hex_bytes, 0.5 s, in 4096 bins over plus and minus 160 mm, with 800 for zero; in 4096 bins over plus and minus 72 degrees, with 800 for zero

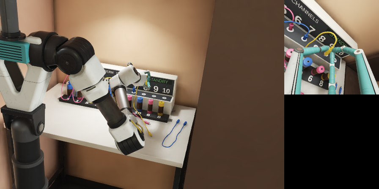R 80 668 1582, 34 45 83, 94 -23 -26, 5, tips 0 -15 197, 4 4 196, -4 4 197. Base. Camera 864, 3 43 90, 100 -8 0

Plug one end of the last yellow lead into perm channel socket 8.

6FE6FEA93826896842E438007A283486F84885179583C859800800800
